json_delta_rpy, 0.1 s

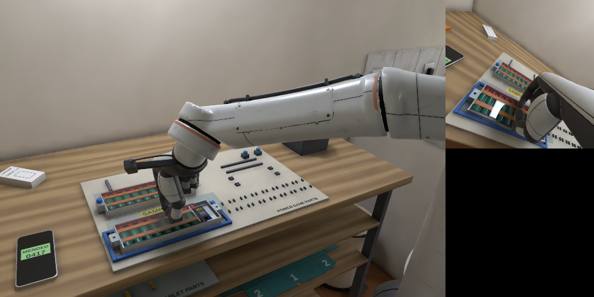R 432 326 869, 0 0 -100, 99 15 0, 0, tips 24 52 155, 26 79 157, 10 64 89, -14 60 80, -31 59 73. Base. Camera -213 385 1360, 86 -23 -45, -24 -97 4

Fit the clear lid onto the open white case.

{"arm": {"position": {"x": 0.2, "y": -0.3, "z": -2.4}}}
